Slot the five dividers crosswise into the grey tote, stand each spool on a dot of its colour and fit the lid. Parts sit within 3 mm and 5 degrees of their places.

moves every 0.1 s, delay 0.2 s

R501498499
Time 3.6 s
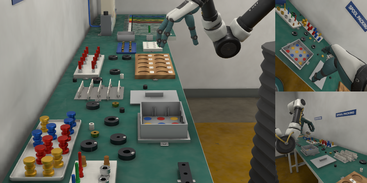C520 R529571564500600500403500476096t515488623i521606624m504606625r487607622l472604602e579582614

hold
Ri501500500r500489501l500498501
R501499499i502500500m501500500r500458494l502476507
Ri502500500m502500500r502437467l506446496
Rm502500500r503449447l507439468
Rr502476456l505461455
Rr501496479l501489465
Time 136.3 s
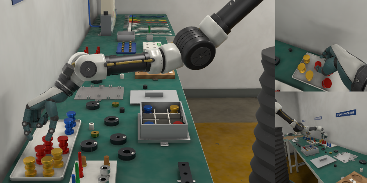C520 R429617485497590456400497502021t515522624i515572625m506544574r490540566l479539559e534563515

R502511499
R502503499
hold
R502498500
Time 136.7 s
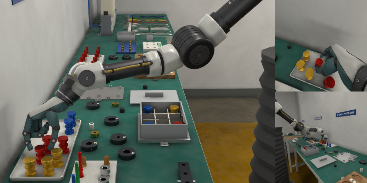C520 R429623485497590456400497502024t515520624i515574625m506544575r490540566l479539559e533562513

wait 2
Rt500505500i500496500
hold
Rt500505500i500496500
Rt500504500i500496500
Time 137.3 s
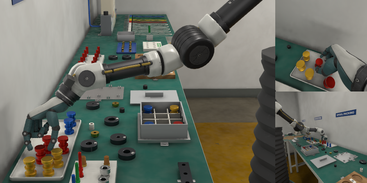C520 R429623485497590456400497502023t515521624i515573625m506544574r490540566l479539559e533562513

Rt500504500i500496500
Rt500504500i500496500
Rt500501500i500499500
Rt500505499i500495499m500500499r500500499
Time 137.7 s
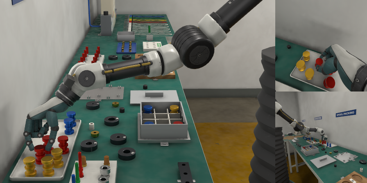C520 R429623485497590456400497502015t515526624i515568626m506544574r490540566l479539559e533562513

Rt500509497i501490497m500500497r500500497l501501498
Rt500511497i501489497
R501493500t501511497i502488497m500500497r500500497l501501497
R501484500i501489497m500500497r500500497
R501472500m500500497l500500498
R502462500m500500497r499500497l500500498
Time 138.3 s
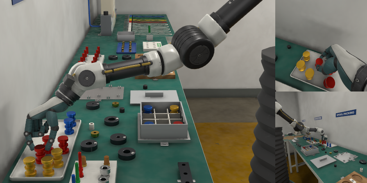C520 R429622485497590456400497502013t515527624i516567625m506544571r491541562l479540556e533562513

R510461504501503500500
R522468512500508500500m500500497r500501497l500501498
R535479520500513500500
R545486526500517500500m500500497r500501498l500501498
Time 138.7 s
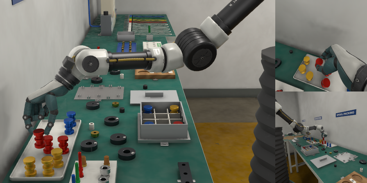C520 R430610486495590457400497504013t515527624i515567625m506544568r490540559l479540554e536564517

R550491529500520500500
R554495531500522500500m500501498r499501498l500501498
R554496531500522500500
R553496531500521500500
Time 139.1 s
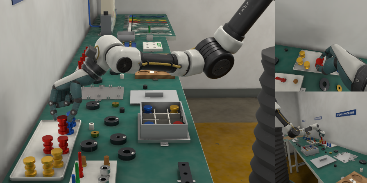C520 R446605496486590459404497527013t515527624i515567625m506544564r490541557l478541552e551575530

R553496530500521500500
R553497531500521500500
R552497530500521499500
R552497530500521499500
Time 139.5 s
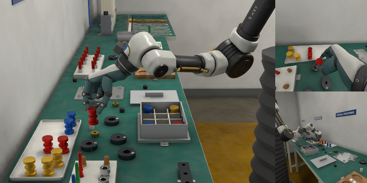C520 R466604508474590464415497553014t515527624i515567625m506545564r490542556l478542551e569579543

R552497530500522499500
R552497530500522500500
R551497530500521500500
R548498527501520499500
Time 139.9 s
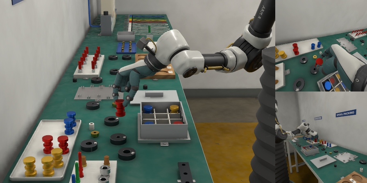C520 R485603519466590472433497574014t515527624i515567625m506545564r490542556l478542551e585577554

R541500524501517499500
R528506515501512499500
R515510508500507500500
R506510502
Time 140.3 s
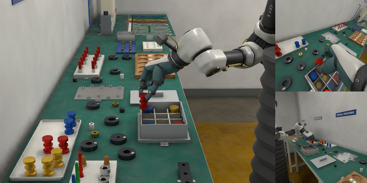C520 R502602530460590481452497588014t515527624i515567625m506545564r490542556l478542551e598574560

R501507500
R500503499
hold
hold
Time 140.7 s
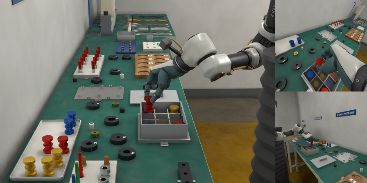C520 R504606532459590483456497590014t515527624i515567625m506545564r490542556l478542551e602574560

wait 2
R499499497
R498499497
R498499497
hold
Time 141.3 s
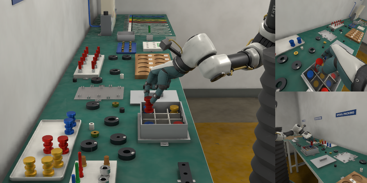C520 R504606531459590483456497590014t515527624i515567625m506545564r490542556l478542551e602574559

hold
Rt500511497m500500499r500501500
R500500499
R500505499
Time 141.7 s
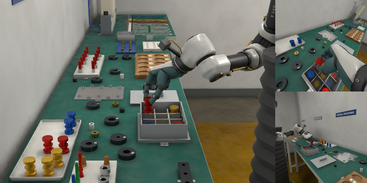C520 R504606531459590483456497590014t515527624i515567625m506545563r490542556l478542551e602574559

R501512499
R501521499501500501500
R501527499
R500530499
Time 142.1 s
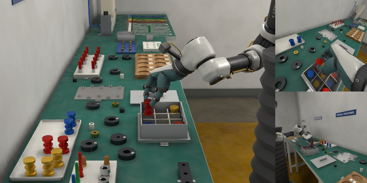C520 R504609531459590483456497590014t514527624i515567625m506545563r490543556l478542551e603575558

R500527499
R500521499
R500514499
R500506498
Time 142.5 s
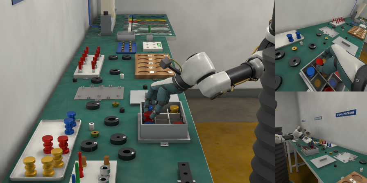C520 R504620531459590483456496590014t514527624i515567625m506545563r490543556l478542551e606577553

hold
hold
hold
R499500499t500507499i501493499
Rt500501500i500499500
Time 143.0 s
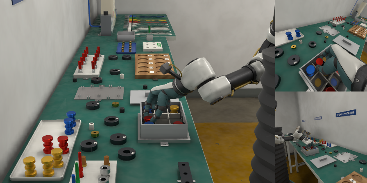C520 R504623531458589483456496590013t514528624i515567625m506545563r490543556l478542551e607577552

Rt500498500i500502500
Rt500498500i500502500
hold
hold
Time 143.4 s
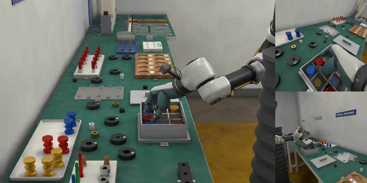C520 R504623531459589483456496590016t514526624i515569625m506545563r490543556l478542551e607577552

R500495499
R500485498
R495476494500499499500
R485470485501497498500t500499500m500500502r500499501l500499501
R472472474501494497500m500499506r500499502
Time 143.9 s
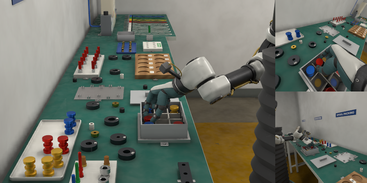C520 R504622531459589483456496590017t514525624i515569625m506545563r490543556l478542551e607577552

R461479463502491497500i500501500m500498507r500498506l501498505
R455486457502489496500t501499500m500498505r500499504l501499504
R452489454503488496500m500499504l501498504
R452489455503488496500r500498503l501499503
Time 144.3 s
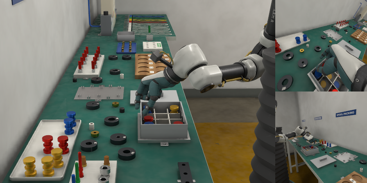C520 R495612524462591482450497586017t514524624i515570625m506543568r490541558l478540553e597581546

R452490454503488496500t500499500m500500502r500498503
R453490455503489496500m500500502r500499503
R453490455504489496500l500500502
R452490455504488497500m500501502r500501501
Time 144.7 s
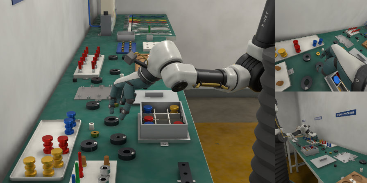C520 R477609507471593480437497578018t515524624i515571625m506542571r490539563l479539557e580585526

R453490455504488497500r500501501
R453492455503488497500r500501501
R454495455503489497500m500501501
R455502456504489497500r500500501
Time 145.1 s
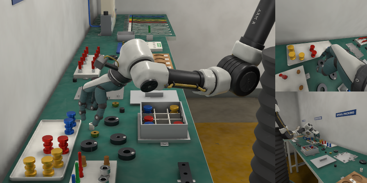C520 R459606490479596481426497567019t515523624i515571625m507543573r490540565l479539559e562581508

R459512460504490498500
R467519468503491499500
R480521480
R491517490500497500500
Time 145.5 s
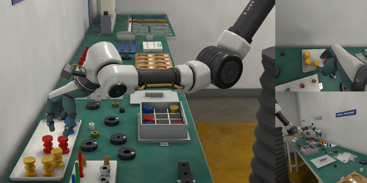C520 R442607474486598483417497555019t515523624i515571625m507543574r490540566l479539559e546569494

R498512497
R501506500
R501502501
hold
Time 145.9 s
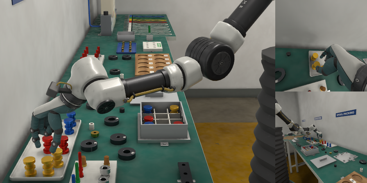C520 R436614468488598484414498551019t515523624i515571625m507544574r490540566l479539559e541563490

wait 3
R502498500
R502501500t500497500i500503500
R502508500
R502515500
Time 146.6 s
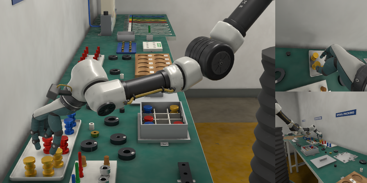C520 R436615468487598483414497551019t515523624i515571625m507544574r490540566l479539559e540563490

R502518500500501501500
R502516500
R503509499
hold
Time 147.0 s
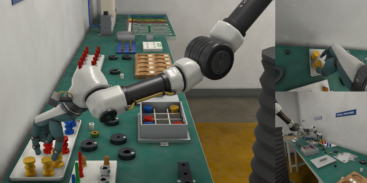C520 R436620469487598484414497551023t515520624i515574625m507544574r490540566l479539559e540563490

hold
hold
hold
hold
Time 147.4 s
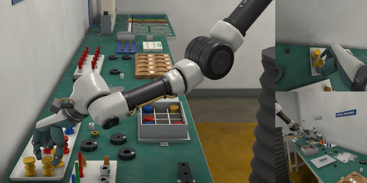C520 R437623468487598484414497551023t515520624i515574625m507544574r490540566l479539559e540563489

R501498501
R502497502
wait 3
Rt500505500i500495500
hold
Rt500505500i500495500
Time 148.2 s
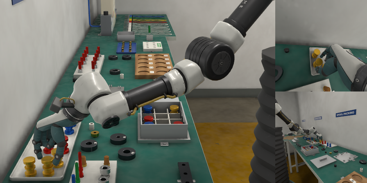C520 R437623469487598484414497551023t515520624i515574625m507544574r490540566l479539559e541563490

Rt500504500i500495500
Ri500495500
Rt500499500i500499500
Rt501504499i501496499m500500499r500500499
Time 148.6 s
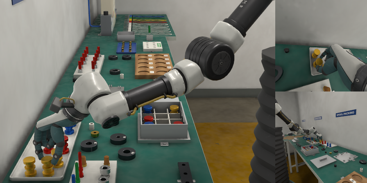C520 R437623469487598484414497551016t515525624i515568626m507544574r490540566l479539559e540563490

Rt501509498i501492498m500500497r500500497l500501498
R502496499t501512497i501489497l501500497
R502487499m500500497r500500497l501501497
R502476499t501511498i502489497m500500497r500500497l501501497
